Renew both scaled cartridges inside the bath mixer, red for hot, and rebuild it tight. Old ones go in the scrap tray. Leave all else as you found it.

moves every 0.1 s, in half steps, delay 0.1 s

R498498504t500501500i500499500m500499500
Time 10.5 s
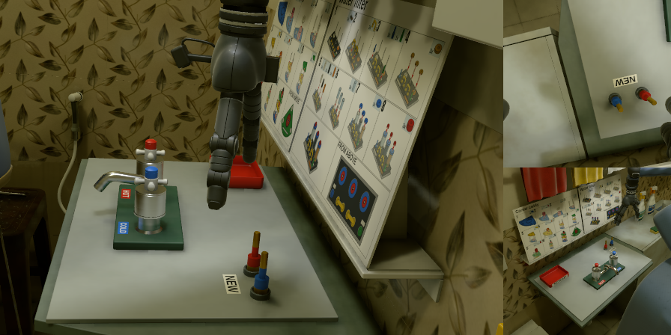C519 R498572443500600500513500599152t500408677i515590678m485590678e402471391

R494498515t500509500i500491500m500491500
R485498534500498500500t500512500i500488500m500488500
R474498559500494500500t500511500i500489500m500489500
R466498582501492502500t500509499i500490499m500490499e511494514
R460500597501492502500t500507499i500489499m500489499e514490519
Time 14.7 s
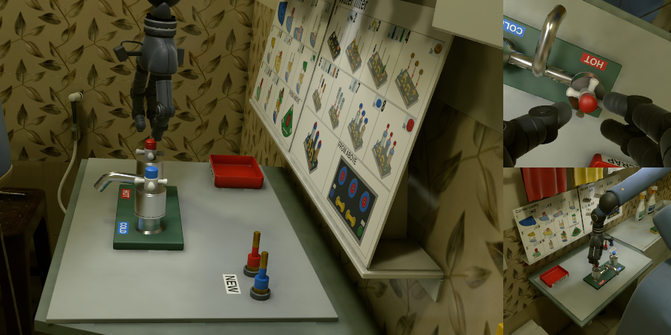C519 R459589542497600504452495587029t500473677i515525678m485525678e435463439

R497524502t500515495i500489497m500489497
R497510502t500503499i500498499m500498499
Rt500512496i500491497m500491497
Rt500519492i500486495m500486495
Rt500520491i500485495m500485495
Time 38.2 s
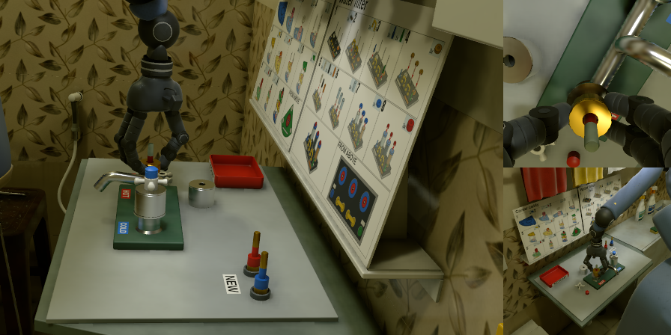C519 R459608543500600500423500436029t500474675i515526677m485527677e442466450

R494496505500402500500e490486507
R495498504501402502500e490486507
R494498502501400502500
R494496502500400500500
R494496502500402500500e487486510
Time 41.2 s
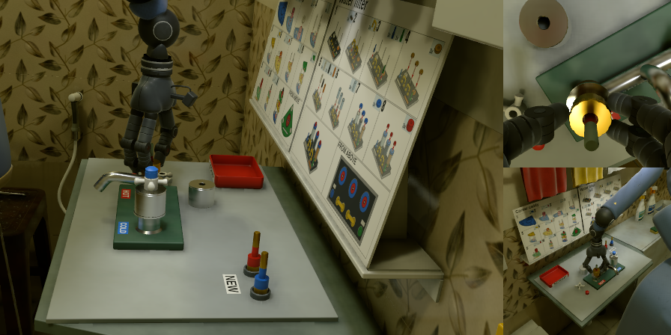C519 R459607543500600500452500412037t500471675i515529677m485530678e440463451

R498498501499598498500
R498498501500600500500e513518488
R500498500500600500500
R500498500498598501500e513518488
R498498501498598501500
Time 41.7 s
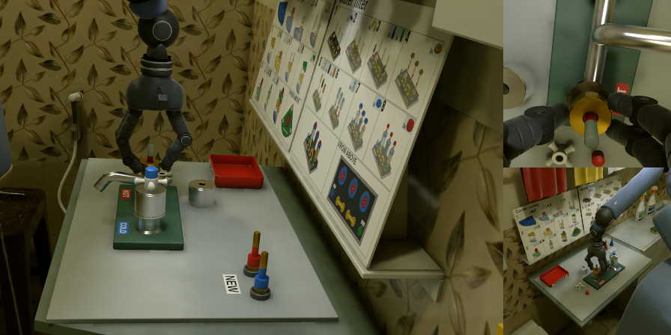C519 R459607542500600500401500484036t500470675i515530677m485530678e443467448

R497498502499598498500e510518490
R497500500499598498500
R496498501498598501500i500499499e510516490
R497498500498600501500
R496498501499600498500i500499500e510516490
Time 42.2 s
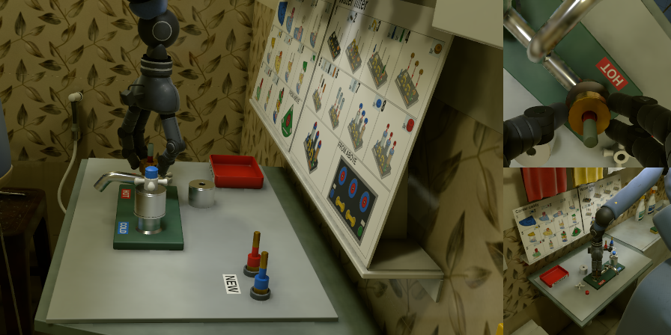C519 R459607542500600500426500568036t500470675i515529677m485530678e445472445

R496498501499598498500
R497496502500598500500e508516491
R497498502500600500500
R497498502500598500500t500497502i500501501e510518490
R497498502498598501500i500502501m500496501
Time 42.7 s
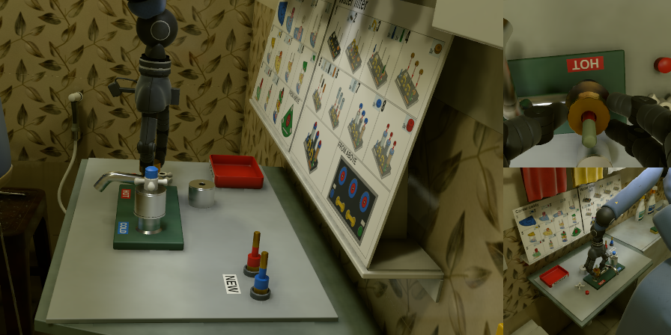C519 R459607542500600500509500600037t500470675i515529677m485530678e448476443

R495498504498600501500e510518493
R497500502499582498500t500499500i500501500m500496500
R497500502499542498500t500504499i500497500m500498499
Rt500514496i500490498m500491497
Rt500522492i500483495m500484494
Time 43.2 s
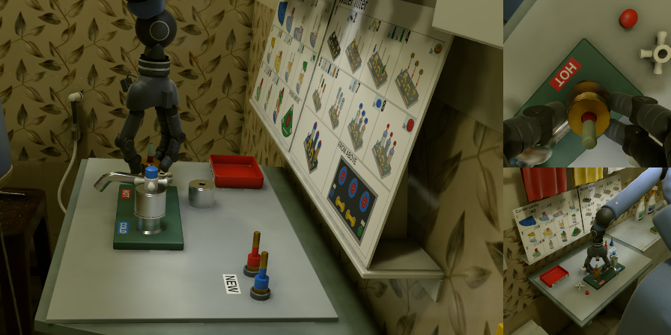C519 R458607542500600500567500574037t500469676i515529678m485527678e450479442

R498498501500482500500t500521493i500484495m500483494
R500498503500444500500t500515496i500488497m500486496e496494498
R501498502500412500500i500489497
R501498502500402500500t500517495i500488497m500485496e491486504
R501498502500400500500t500520493i500486496m500483495
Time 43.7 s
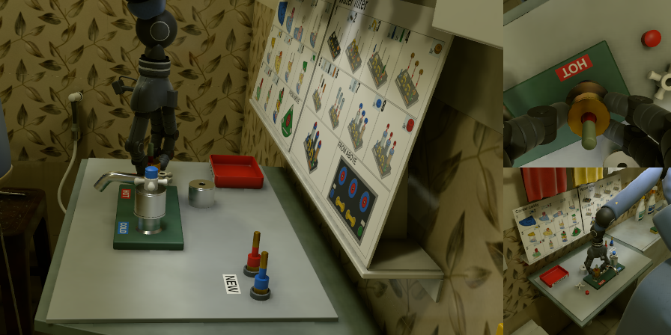C519 R458608542500600500528500596031t500472676i515526677m485526678e449478442

R501498502500400500500t500522492i500483495m500481494e491486504
R502498503501400502500
R501498504501400502500e491486504
R501498504502402499500
R501498504502402499500e490484507
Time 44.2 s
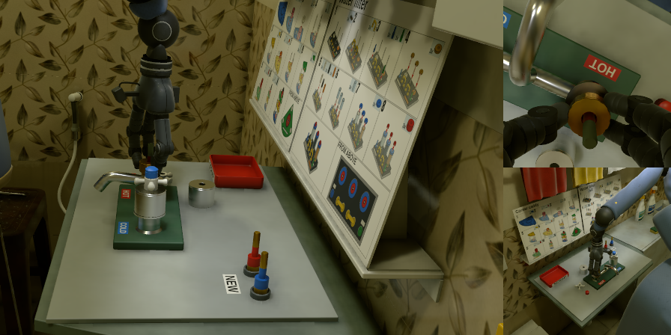C519 R459607542499600500441500580030t500473676i515525678m485526678e447474444

R501498504500400500500
R501498504500400500500e492486509
R499498506500400500500
R499498506501400502500e490486507
R499498506501402502500
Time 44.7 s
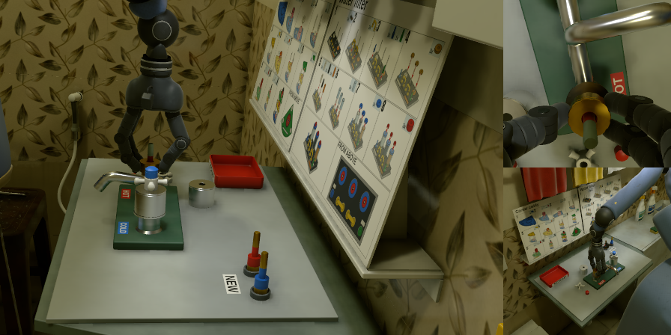C519 R459607542500600499400500502030t500473676i515526678m485526678e444469447

R499498506502402499500e490486507
R499498506502400499500
R498498507500400500500e490486507
R498498504501400502500e487484510
R498498504501400502500
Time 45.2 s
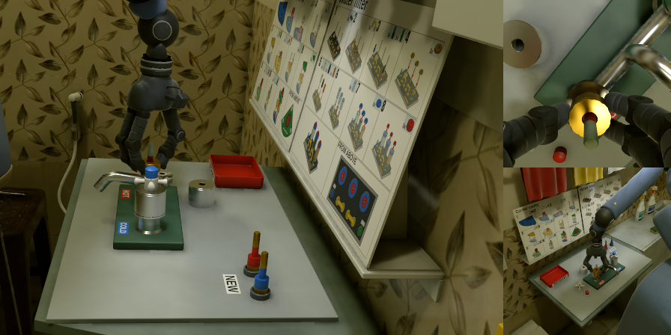C519 R459607543500600500437500422030t500473676i515526678m485526678e441465450

R498498504502400499500
R498498504502400499500e487486510
R498498504500402500500
R498498504500402500500e488484511
R497498502501402502500
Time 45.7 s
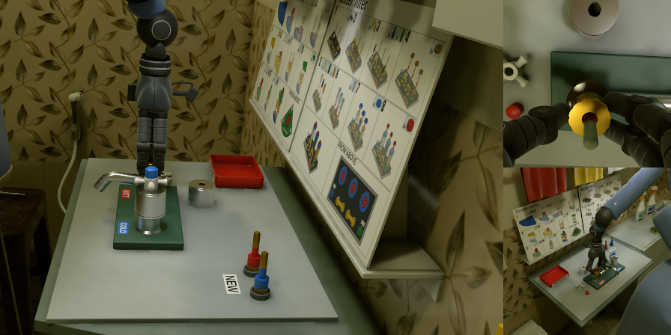C519 R459607543500600499523499403030t500474676i515526678m485526678e437460454

R498498501501400502500e488486507
R498498501501400502500
R498498501502400499500e486486511
R498498501502404499500
R500498503500434500500
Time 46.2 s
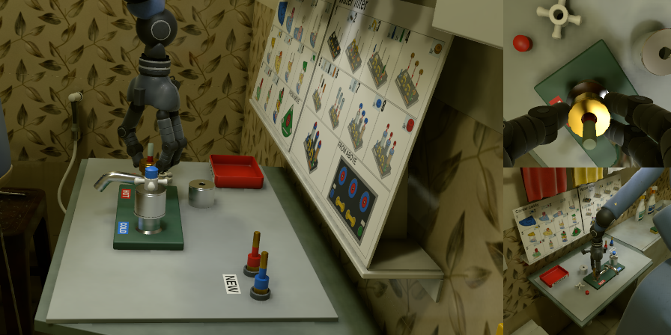C519 R458607543500600500591500459030t500473676i515526678m485526678e434456456

R500498503500472500500
hold
hold
Rt500513496i500490497m500488497
R500498503500504500500t500502500i500498500m500498500
Rt500499500i500501500m500501500
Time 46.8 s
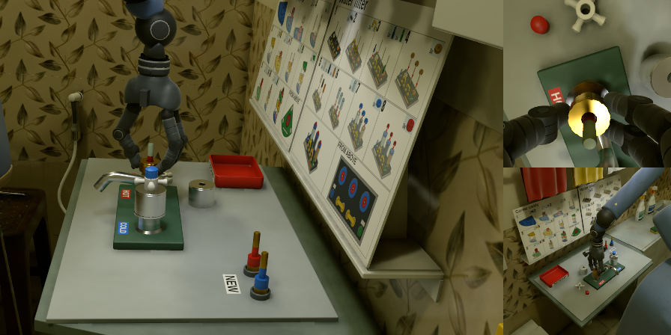C519 R458607543500600500598500479030t500473676i515526678m485526678e432455457

R500500503500512500500t500498500i500503500m500503500
R500500503500544500500t500497500i500504500m500504500e508508497
R499498506498578501500
R499498506500596500500e514516489
R500498503499598498500
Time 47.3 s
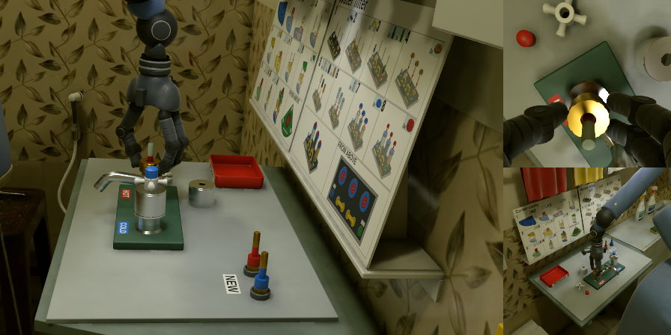C519 R458607543500600500587500450038t500469677i515529678m485530679e434456456

R498498501499598498500i500501500m500501500
R500498503500598500500i500501500e516520485
R500498503500600500500t500499500
R500498503498600501500i500501500e513518488
R501498502497598500500
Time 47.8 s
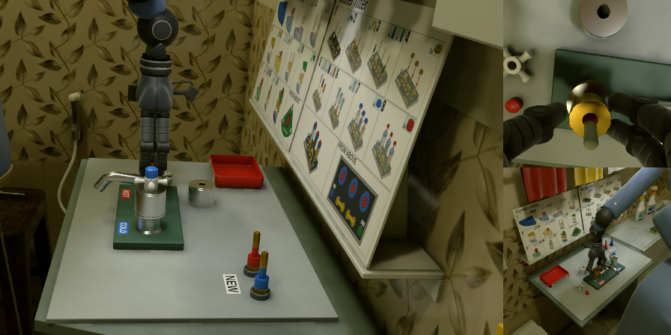C519 R459607543500600500514500401040t500468677i515531678m485531679e437460453

R500498503499598498500
R498498501499598498500e514518485
R500500500500598500500
R500498500500598500500e510516487
R498498501498598501500
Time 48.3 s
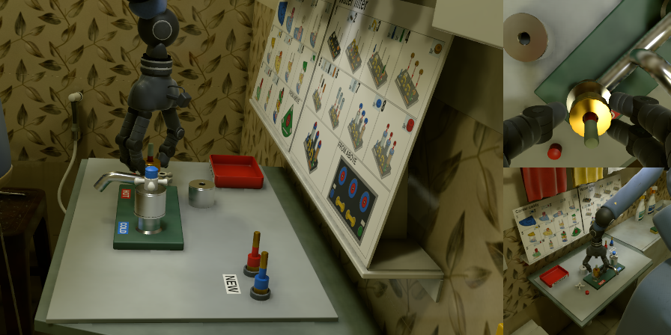C519 R459607543500600500430500428041t500468677i515531678m485531679e441465450

R498498501497600500500
R498498501497600500500e513518488
R497498500499598498500
R497498500499598498500e509516486
R497498500500598500500
